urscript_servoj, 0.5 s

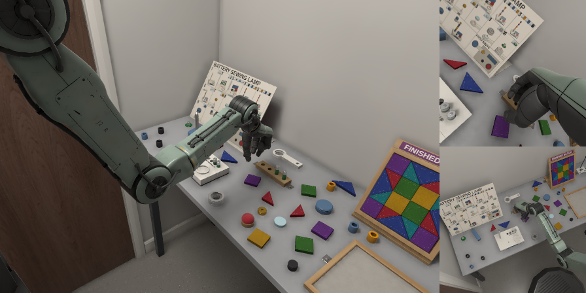R joints 7 17 91 6 -71 -8, 689 -32 97, 0 2 -100, 100 2 0, 31, tips 19 31 148, 31 81 150, 8 81 150, -13 48 80. Torso joints 785. Base. Camera -83 -489 704, 66 52 -54, 63 -78 2
servoj([0.1196, 0.2919, 1.5821, 0.1054, -1.2376, -0.1357])
rq_move(186)
set_thumb([0.019, 0.031, 0.148])
set_index([0.031, 0.081, 0.150])
set_middle([0.008, 0.081, 0.150])
set_ring([-0.013, 0.048, 0.080])
set_torso([0.785])
set_base([0.000, 0.000, 0.0000])

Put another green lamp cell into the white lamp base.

servoj([0.2159, 0.4186, 1.3656, 0.0680, -1.1427, -0.1061])
rq_move(185)
set_middle([0.009, 0.082, 0.150])
set_base([0.000, 0.000, -0.0001])
